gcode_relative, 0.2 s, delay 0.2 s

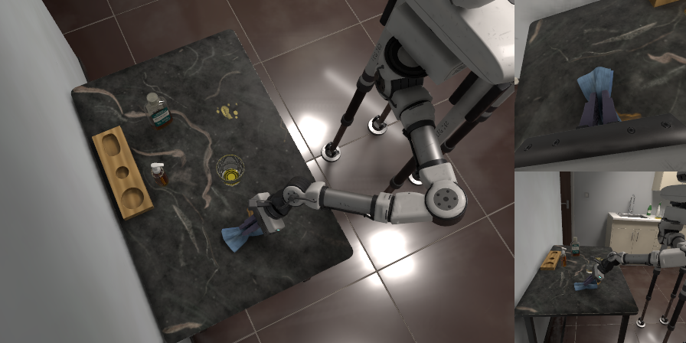R 772 73 777, 68 -9 -73, -14 -99 -1, 9. Base. Camera 926 329 2102, -20 -27 -94, -84 55 2

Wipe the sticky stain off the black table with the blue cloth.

G91 G1 X0.0 Y0.0 Z0.0 A0.0 B0.0 C0.0 S4.4
